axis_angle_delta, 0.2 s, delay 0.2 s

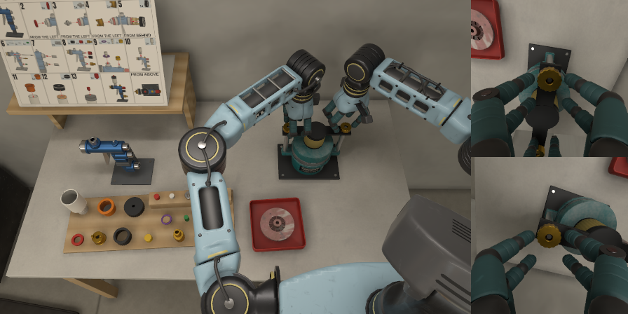R 570 -50 203, 0 0 -100, -30 95 0, 36, tips 19 -26 131, 19 26 131, -19 26 131, -19 -26 131. L 555 82 202, 0 0 -100, 99 14 0, 36, tips 19 26 131, 19 -26 131, -19 -26 131, -19 25 131. Base. Camera -10 200 1032, 49 5 -87, 2 -100 -4

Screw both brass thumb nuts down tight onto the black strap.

right position: -1.5 1.2 0.0; rotation: 0.00 0.00 1.00 67.5; gripper: 3.6; thumb: 0.0 0.0 0.0; index: 0.0 0.1 0.0; middle: 0.0 0.0 0.0; ring: 0.0 0.0 0.0
left position: 1.5 1.3 0.1; rotation: 0.00 0.00 1.00 67.3; gripper: 3.6; thumb: 0.0 0.0 0.0; index: 0.0 0.0 0.0; middle: 0.0 0.0 0.0; ring: 0.0 0.0 0.0
base: 0.0 0.0 0.0
